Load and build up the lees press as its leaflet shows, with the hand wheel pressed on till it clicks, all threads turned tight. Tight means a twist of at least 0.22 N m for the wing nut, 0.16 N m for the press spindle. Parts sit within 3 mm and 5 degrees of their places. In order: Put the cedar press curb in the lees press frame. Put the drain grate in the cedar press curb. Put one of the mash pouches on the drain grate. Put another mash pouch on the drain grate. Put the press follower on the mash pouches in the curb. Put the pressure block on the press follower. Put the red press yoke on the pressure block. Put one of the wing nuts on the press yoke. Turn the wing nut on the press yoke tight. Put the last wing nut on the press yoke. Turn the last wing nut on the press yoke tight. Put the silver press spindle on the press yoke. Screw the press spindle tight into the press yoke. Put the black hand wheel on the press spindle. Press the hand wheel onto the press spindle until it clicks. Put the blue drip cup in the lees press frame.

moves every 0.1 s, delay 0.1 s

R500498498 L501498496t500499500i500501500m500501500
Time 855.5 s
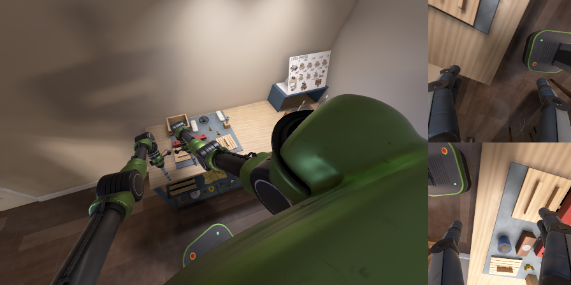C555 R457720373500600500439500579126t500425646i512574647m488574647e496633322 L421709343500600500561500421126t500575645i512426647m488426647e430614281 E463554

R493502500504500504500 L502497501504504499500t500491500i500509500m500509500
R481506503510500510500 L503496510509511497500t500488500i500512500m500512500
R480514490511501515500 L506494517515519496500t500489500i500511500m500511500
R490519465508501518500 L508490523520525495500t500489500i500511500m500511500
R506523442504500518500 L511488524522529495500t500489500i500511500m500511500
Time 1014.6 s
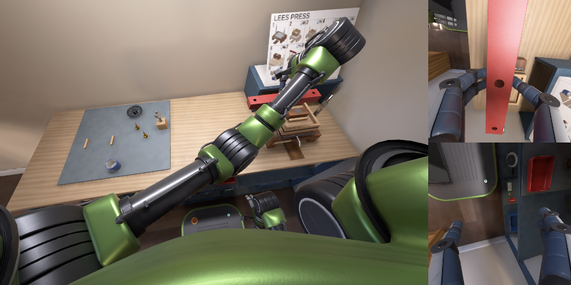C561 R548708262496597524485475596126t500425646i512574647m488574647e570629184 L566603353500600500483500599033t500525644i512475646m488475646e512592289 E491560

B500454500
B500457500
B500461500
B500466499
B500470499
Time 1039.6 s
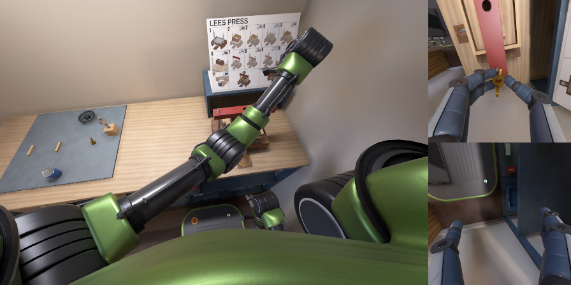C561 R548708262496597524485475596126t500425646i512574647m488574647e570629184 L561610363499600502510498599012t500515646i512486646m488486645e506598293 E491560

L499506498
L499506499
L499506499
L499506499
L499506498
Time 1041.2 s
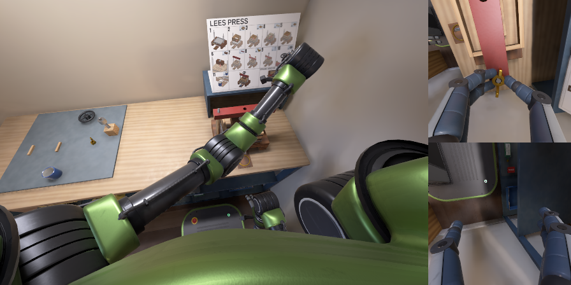C561 R548708262496597524485475596126t500425646i512574647m488574647e570629185 L562618364500600502510498599012t500515645i512487646m488486645e505603292 E491560

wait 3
Lt500491497i500508498m500507498
Lt500498500i500501500m500501500
Lt500501500i500499500m500499500
Lt500502500i500498500m500498500
Lt500503499i500497499m500497499
Lt500507500i500494500m500493500
Lt500514500i500486500m500485501
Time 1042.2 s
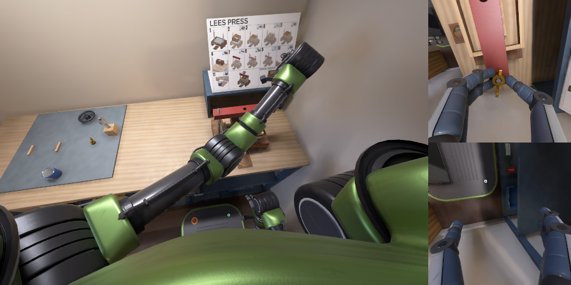C561 R548708262496597524485475596126t500425646i512574647m488574647e570629184 L562618363499600502510498599018t500519646i512483646m488483645e505603292 E491560

Lt500512500m500488501
hold
hold
L501497496
L505492490499500500500
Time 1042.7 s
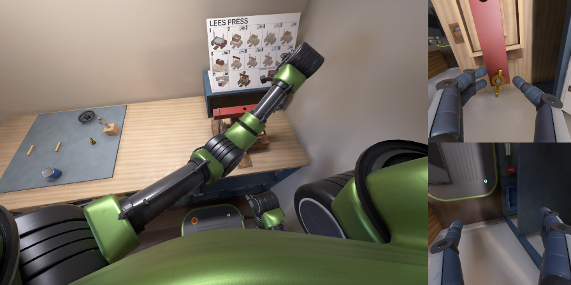C561 R548708262496597524485475596126t500425646i512574647m488574647e570629184 L562618363499600502510498599044t500532646i512470646m488470646e505603292 E491560

L509488484498500499500t500499500
L511490480
L509495478
L503499476
L496500477
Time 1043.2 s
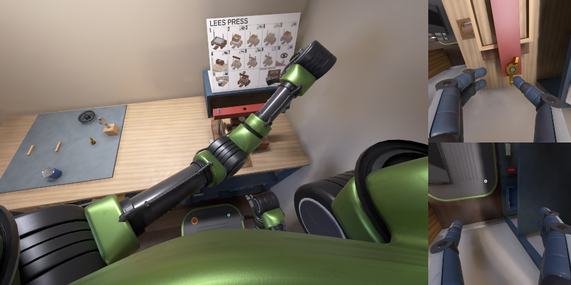C561 R548708262496597524485475596126t500425646i512574647m488574647e570629184 L566615356500600501510499599045t500532646i512470646m488470646e507602290 E491560

L487500479
L481499485
L477499494t500497499
L476499504t500497499
L480500513t500497499
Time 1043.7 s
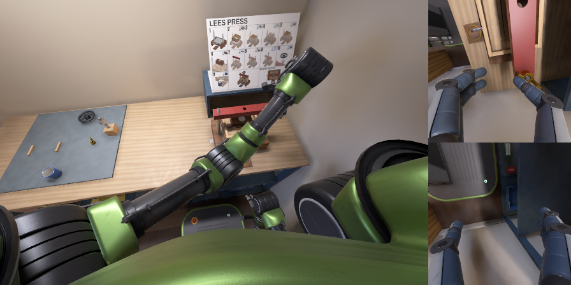C561 R548708262496597524485475596126t500425646i512574647m488574647e570629185 L560615350501600501510499599045t500532645i512470646m488470646e505610286 E491560

L486500520
L496500523
L505500523t500503501
L514500517
L520500510t500505501
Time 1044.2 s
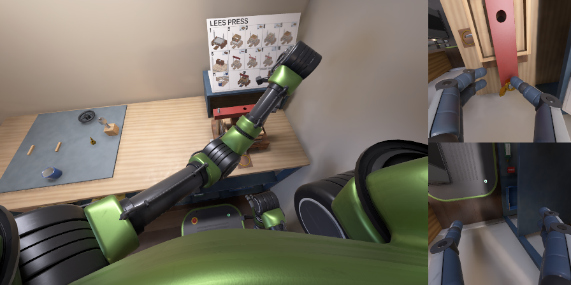C561 R548708262496597524485475596126t500425646i512574647m488574647e571629185 L557615359500600500510500599040t500528645i512470646m488470646e503608291 E491560

L522500500
L521499491t500504501
L516499482
L508499478
L499499475
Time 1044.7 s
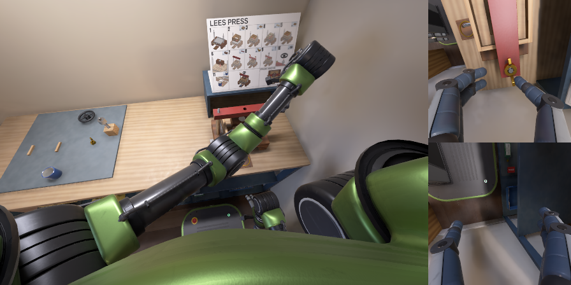C561 R548708262496597524485475596126t500425646i512574647m488574647e570629184 L566615357500600500510500600047t500534646i512470646m488470646e507602290 E491560

L490499478t500498500
L482500483t500496499
L477500491t500495499
L475500501t500494499
L477499510
